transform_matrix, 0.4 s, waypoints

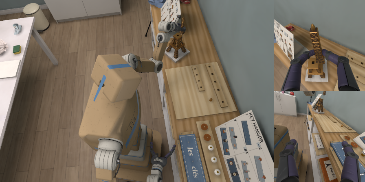R 269 -94 124, 11 94 -33, 98 -5 19, 126, tips 0 -74 146, 0 74 147. L 340 751 321, 53 64 -56, 76 -65 -3, 13, tips 0 13 145, 0 -16 146. Base. Camera 277 -434 1381, -16 49 -86, 98 15 -9
right matrix: -0.161 0.981 0.112 0.269 0.344 -0.050 0.937 -0.094 0.925 0.189 -0.330 0.124; gripper: 0.126; thumb: 0.000 -0.074 0.146; index: 0.000 0.074 0.147
left matrix: 0.384 0.757 0.529 0.340 0.408 -0.653 0.638 0.751 0.828 -0.029 -0.560 0.321; gripper: 0.013; thumb: 0.000 0.013 0.145; index: 0.000 -0.016 0.146
base: 0.000 0.000 0.000

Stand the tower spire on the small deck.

right matrix: -0.160 0.981 0.112 0.269 0.343 -0.051 0.938 -0.094 0.926 0.188 -0.329 0.124
left matrix: 0.399 0.756 0.518 0.316 0.393 -0.652 0.648 0.770 0.828 -0.055 -0.558 0.289; gripper: 0.000; thumb: 0.000 -0.012 0.132; index: 0.000 0.020 0.125
